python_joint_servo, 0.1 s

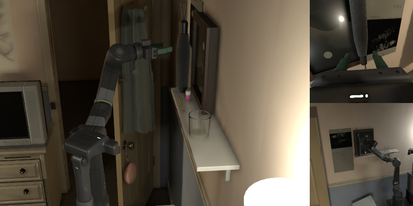R joints 16 10 38 -60 60 41, 427 -318 1686, 42 -91 0, 91 42 0, 64. Torso joints 433. Camera -1174 -142 2156, 91 -7 -41, -8 -100 0
arm.servo_j([0.286, 0.181, 0.672, -1.050, 1.054, 0.709])
arm.gripper.move(0.064)
torso.move(0.433)

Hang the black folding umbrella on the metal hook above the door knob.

arm.servo_j([0.288, 0.173, 0.691, -1.055, 1.047, 0.720])
torso.move(0.459)
